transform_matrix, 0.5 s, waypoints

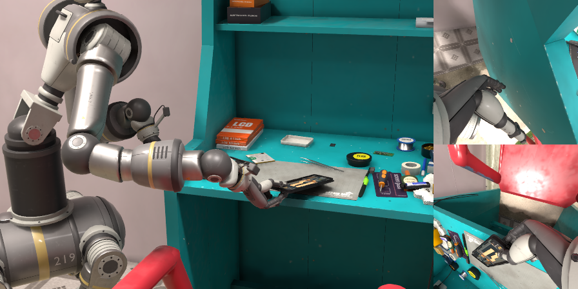R 507 -609 784, 98 17 0, 3 -15 -99, 1, tips 13 32 104, 18 46 106, 5 46 104, -8 33 49, -18 33 44. L 356 -233 726, -15 -90 -41, -48 -30 83, 81, tips 13 10 103, 18 -89 104, 3 -89 105, -11 -90 102, -24 -88 86. Camera -230 -1834 1407, 39 86 -34, 90 -43 -3
right matrix: 0.171 0.026 0.985 0.507 -0.973 -0.152 0.173 -0.609 0.155 -0.988 -0.001 0.784; gripper: 0.001; thumb: 0.013 0.032 0.104; index: 0.018 0.046 0.106; middle: 0.005 0.046 0.104; ring: -0.008 0.033 0.049; little: -0.018 0.033 0.044
left matrix: 0.865 -0.479 -0.149 0.356 -0.320 -0.297 -0.900 -0.233 0.387 0.826 -0.410 0.726; gripper: 0.081; thumb: 0.013 0.010 0.103; index: 0.018 -0.089 0.104; middle: 0.003 -0.089 0.105; ring: -0.011 -0.090 0.102; little: -0.024 -0.088 0.086

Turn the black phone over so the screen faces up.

right matrix: 0.127 0.126 0.984 0.506 -0.632 -0.754 0.178 -0.610 0.765 -0.644 -0.016 0.813; gripper: 0.000; thumb: 0.017 0.062 0.088; index: 0.016 0.029 0.098; middle: 0.004 0.033 0.097; ring: -0.009 0.035 0.047; little: -0.018 0.035 0.043
